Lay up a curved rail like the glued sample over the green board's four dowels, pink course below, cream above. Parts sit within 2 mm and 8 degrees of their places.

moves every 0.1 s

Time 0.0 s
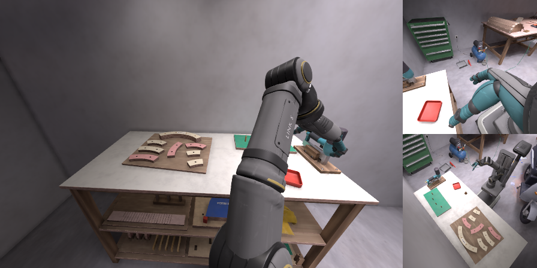C526 R584546331532575558569524431081t513490603i518589604m503590605e523561271

R501500501
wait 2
Re495496498
R500501500e492493496
Re489491495
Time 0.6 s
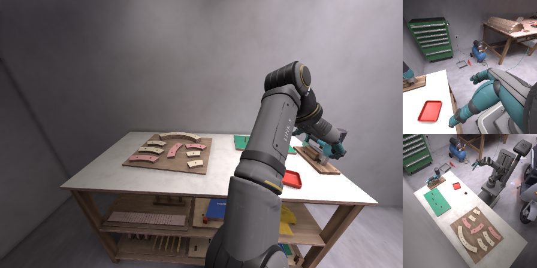C526 R584548331532575558569524431081t513490603i518589604m503590605e522562271

Re489490495
Re488488496
R501500501e488487495
Re487486495
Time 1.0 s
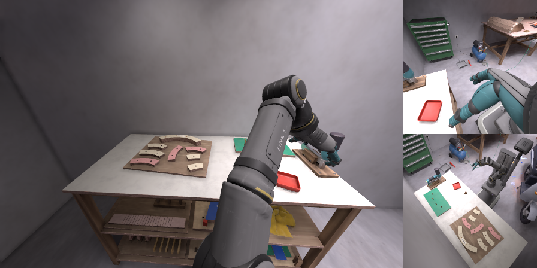C526 R584554331532575558569524431081t513490603i518589604m503590605e518564269

Re487484494
Re486483494
Re486482494
Re487482495
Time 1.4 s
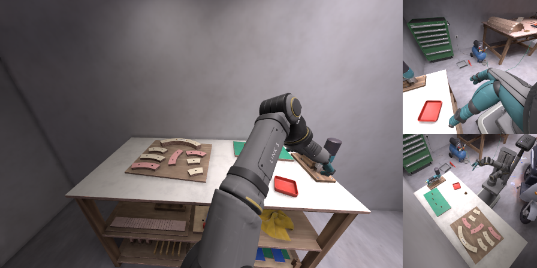C526 R584563331532575558569524431081t513490603i518589604m503590605e513566267

Re488482495
Re489482495
Re490482495
Re491482495
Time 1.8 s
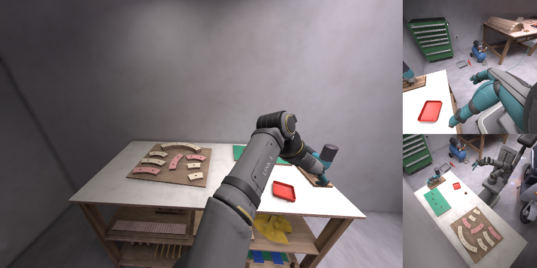C526 R584572331532575558569524431081t513490603i518589604m503590605e508569265

Re491482496
Re491482496
Re492481496
Re493481497
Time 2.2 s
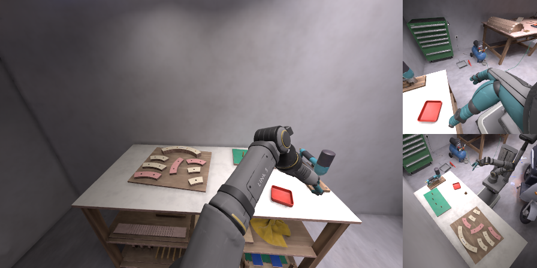C526 R584581331532575558569523431081t513490603i518589604m503590605e505571263

Re493482497
Re494484498
Re496487498
Re497489498
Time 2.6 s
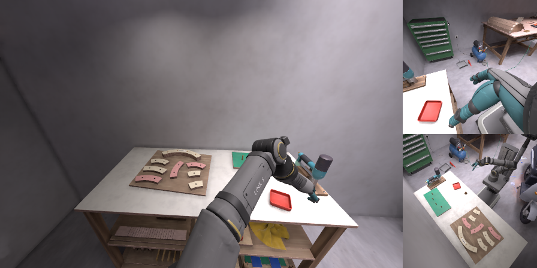C526 R584588331532575558569524431081t513490603i518589604m503590605e503572262

R501499500e498491499
Re498493500
hold
hold
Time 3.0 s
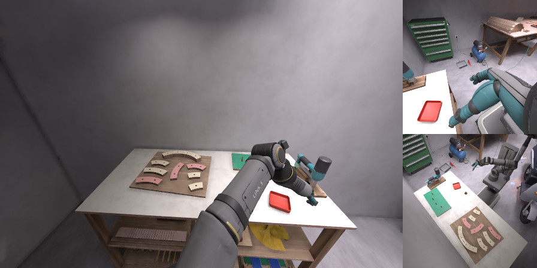C526 R584591331532575558569523431081t513490603i518589604m503590605e502572262

hold
hold
B507505495
B519513485
R498500504 B531522476
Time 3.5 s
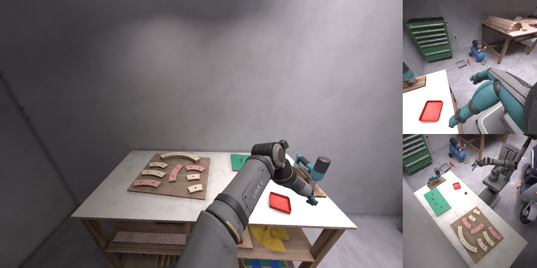C526 R584591332532575558569524431081t513490603i518589604m503590605e503572261

B538528470
B540529469
B536525472
B527518479
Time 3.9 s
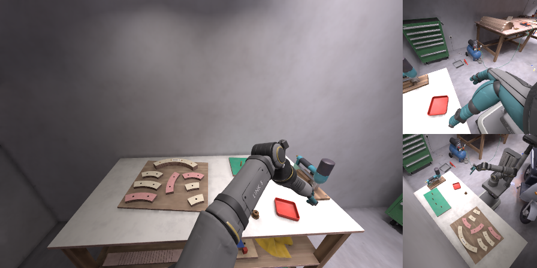C526 R584591331532575558569523431081t513490603i518589604m503590605e503572262

B514510489
hold
hold
hold
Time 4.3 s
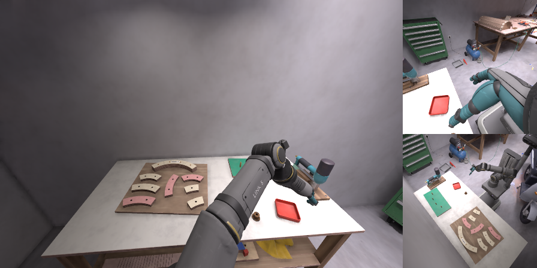C526 R584591331532575558569524431081t513490603i518589604m503590605e502572262

hold
hold
hold
R489500504500496500500t500504501i500496501m500496500
R475500508499491499500t500510501i500490501m500490500
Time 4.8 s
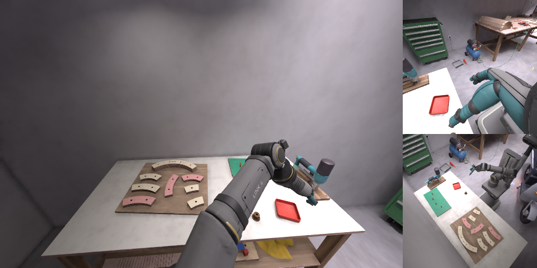C526 R583591332531575558570524432081t513491604i518588605m503589605e502572261

R460500512499485498500t500511501i500489501m500488500
R451500514498482498500t500505500i500495500m500495500
R445500516498480498500t500504500i500497500m500496500
R443499517498479498500t500508500i500495500m500497500
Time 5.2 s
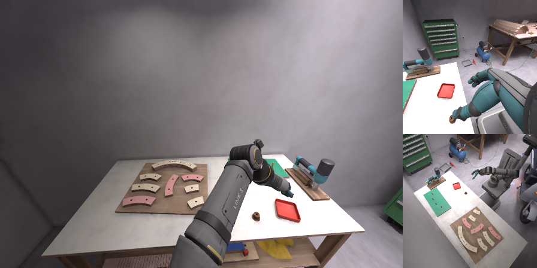C526 R568591336522575562581521445066t513500605i518578606m503579605e499576253

R443499517499478498500t500502500i500499500m500498500e492512481
R442500517499478498500t500507500i500496500m500497500e488516487
R442500518499478498500t500497500i500502500m500499500e487517492
R442500518499478498500t500497500m500501500e490515494
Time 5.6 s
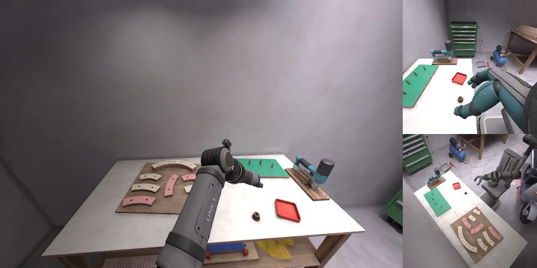C526 R543591343506576565595516473056t513506605i518574606m503575605e495581247

R443500518499478498500i500502500m500501500e493511494
R443500518500478498500e496508495
R443499518500479498500e498504496
R443499518500479498500e498503498
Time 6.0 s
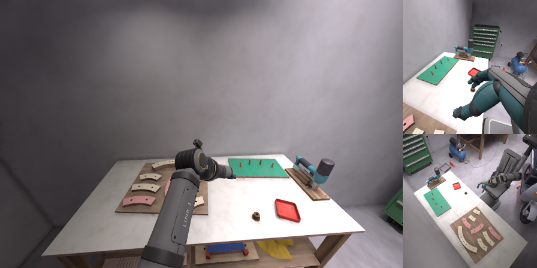C526 R520591349490576564599513500062t513502605i518576606m503576605e493585245

R443500518500478498500
R443500518501478498500
R443501518501478498500
R443501519501478498500
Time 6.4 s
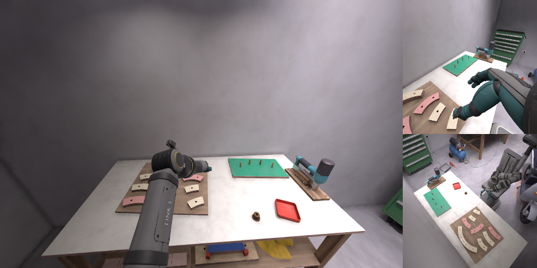C526 R498591355476577559596509527062t513502605i518576606m503576605e493584246

R443503519501478499500
R443505519501478499500
R443507519502478499500
R444509519502479498500e497501516
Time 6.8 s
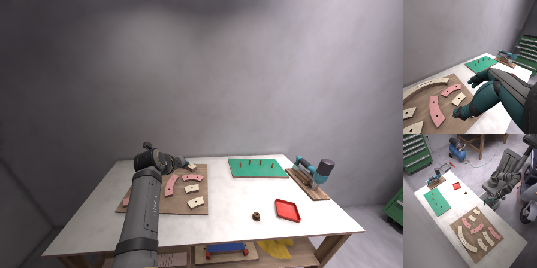C526 R475593361463577551585506553062t513502605i518576606m503576605e493582250

R445513519502479499500e496503518
R445516518502478499500e494506519
R447520518503478499500e494507519
R448524518503478499500
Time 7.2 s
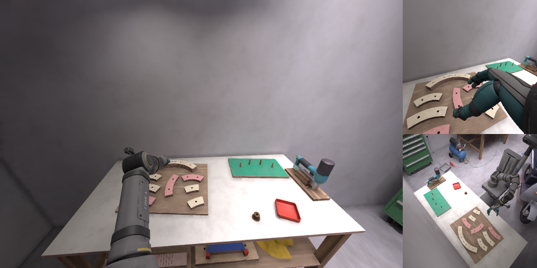C526 R454599367452577541567503574062t513502605i518576606m503576605e491584257

R451529518503478499500
R454534517503478500500
R458539515503479500500
R462544514503479500500
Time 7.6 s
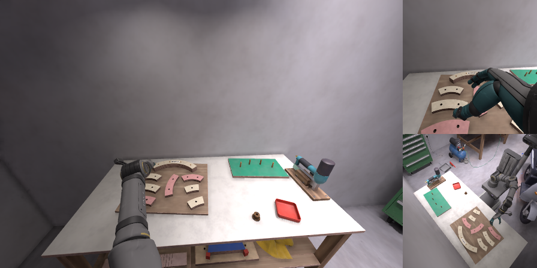C526 R435612372443577529544499590062t513502605i518576606m503576605e489587265

R468549513503479500500
R475553512503478500500
R481556509503478500500
R487556507503479501500
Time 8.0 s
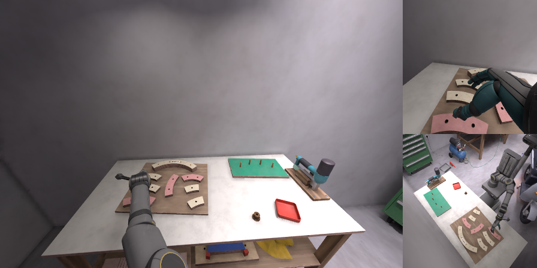C526 R424632375438577515518495598062t513502605i518576606m503576605e490590275

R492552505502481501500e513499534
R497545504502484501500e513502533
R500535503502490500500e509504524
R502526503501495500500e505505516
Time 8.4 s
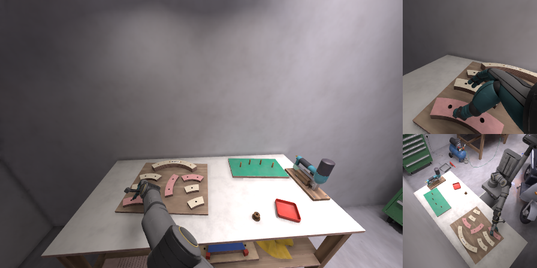C526 R421649376436577504497493600062t513502605i518576606m503576605e494590286

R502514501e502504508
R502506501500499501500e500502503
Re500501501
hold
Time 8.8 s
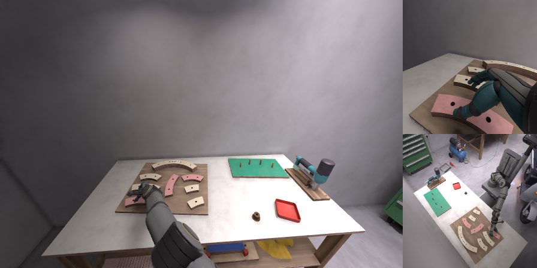C526 R421653376435576503496492600062t513502605i518576606m503576605e494591288

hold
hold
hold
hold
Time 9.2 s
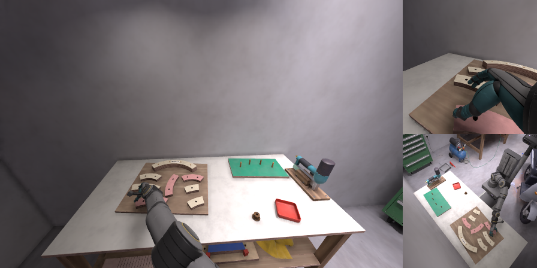C526 R422653376435576503496492600062t513502605i518576606m503576605e494591288

hold
hold
R505487500500499496500e494500489
R512476499501500491500e489500478
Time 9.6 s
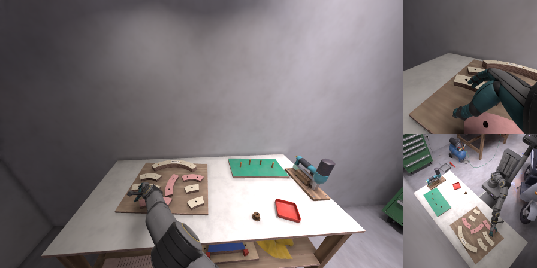C526 R422652376436577503495492600062t513502605i518576606m503576605e494591287

R528474497502500486500e491493472
R543482495502501483500
R547497495502501483500
R541512496501500484500
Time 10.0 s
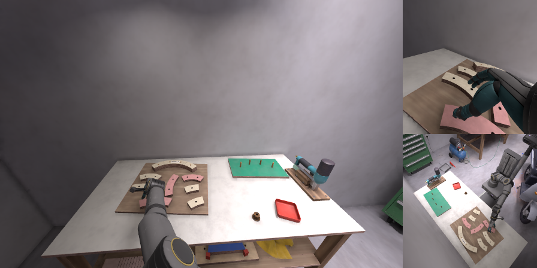C526 R435646375452588505494491599062t513502605i518576606m503576605e492587278

R526522498501500489500
R513522500500500493500
R504515500500500497500
R501507500
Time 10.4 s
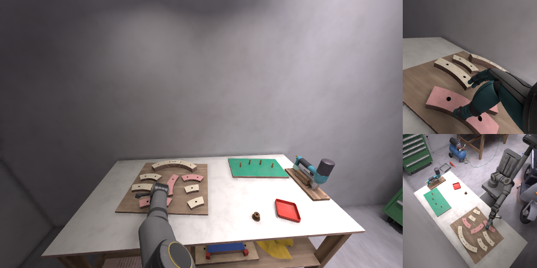C526 R442653374462592506493491599062t513502605i518576606m503576605e491588277

hold
R501500500
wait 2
R502500500
R503502500
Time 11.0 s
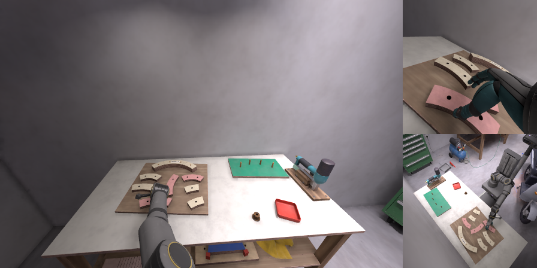C526 R442654374462592506493491599062t513502605i518576606m503576605e491588277

R505503500
R505504500
R505503500
R505503500
